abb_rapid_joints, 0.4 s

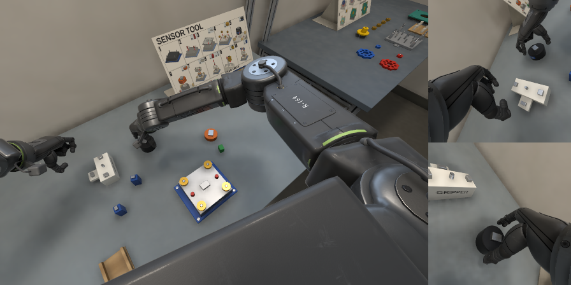R joints 79 14 -106 85 48 -45 57, 545 66 44, 0 0 -100, 82 57 0, 72, tips 12 -4 105, 20 79 107, 5 83 105, -8 34 55, -18 33 50. L joints 107 70 -125 118 62 -38 39, 492 257 131, 0 0 -100, -92 40 0, 20, tips 14 -17 90, 14 -62 92, 5 -36 62, -8 -34 55, -18 -32 50. Torso joints 748. Base. Head -23 57. Camera 118 -25 584, 50 -21 -84, -39 -92 0
T_ROB_R: MoveAbsJ [78.9,14.0,-105.7,84.8,48.0,-45.2,56.8], vmax, fine, tool0;
T_ROB_R: g_MoveTo 71.7;
T_ROB_R: Set_thumb [12.3,-3.5,104.6];
T_ROB_R: Set_index [19.8,78.8,107.2];
T_ROB_R: Set_middle [4.9,82.7,105.5];
T_ROB_R: Set_ring [-8.2,34.1,55.3];
T_ROB_R: Set_little [-17.8,32.9,50.2];
T_ROB_L: MoveAbsJ [106.7,69.6,-124.9,118.4,62.2,-38.1,38.6], vmax, fine, tool0;
T_ROB_L: g_MoveTo 19.6;
T_ROB_L: Set_thumb [13.7,-16.9,90.1];
T_ROB_L: Set_index [13.9,-62.0,91.6];
T_ROB_L: Set_middle [5.3,-36.3,62.0];
T_ROB_L: Set_ring [-8.5,-34.0,55.2];
T_ROB_L: Set_little [-18.0,-32.4,49.6];
Set_torso [748.0];
Set_base [0.0,0.0,0.0];
Set_head [-22.8,57.2];

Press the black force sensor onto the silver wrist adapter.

T_ROB_R: MoveAbsJ [76.8,13.5,-106.0,83.2,45.9,-44.0,57.2], vmax, fine, tool0;
T_ROB_R: g_MoveTo 69.7;
T_ROB_R: Set_thumb [12.3,3.0,105.5];
T_ROB_R: Set_index [19.9,84.3,105.7];
T_ROB_R: Set_middle [4.9,79.9,105.5];
T_ROB_R: Set_ring [-8.2,34.1,54.2];
T_ROB_R: Set_little [-17.3,33.1,49.9];
T_ROB_L: g_MoveTo 20.3;
T_ROB_L: Set_thumb [13.6,-16.1,90.6];
T_ROB_L: Set_index [14.6,-61.8,91.3];
T_ROB_L: Set_middle [5.3,-36.3,62.2];
T_ROB_L: Set_ring [-8.6,-34.0,55.0];
T_ROB_L: Set_little [-17.5,-32.4,49.0];
